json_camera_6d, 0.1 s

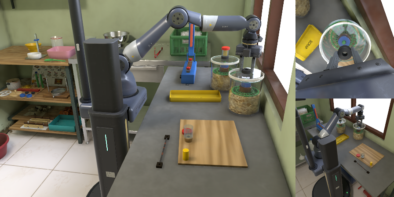R 486 -142 1357, 4 90 43, 84 20 -50, 40. Base. Camera 681, -5 -91 -41
{"arm": {"position": [0.486, -0.142, 1.357], "rotation": [0.541, -0.379, 0.750, 0.840, 0.199, -0.505], "gripper": 0.040}, "base": [0.000, 0.000, 0.000]}

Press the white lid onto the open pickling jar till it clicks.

{"arm": {"position": [0.492, -0.139, 1.367], "rotation": [0.540, -0.403, 0.739, 0.840, 0.198, -0.505], "gripper": 0.030}, "base": [0.000, 0.000, 0.001]}
